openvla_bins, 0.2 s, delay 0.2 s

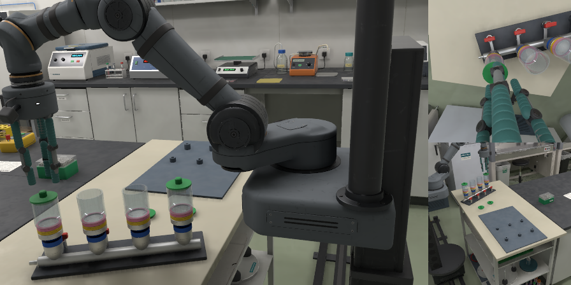R -371 71 912, 5 95 31, 80 -22 56, 42. Base. Camera 564, -6 -95 -31

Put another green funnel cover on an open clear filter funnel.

156 133 153 128 128 128 111 128 128 128
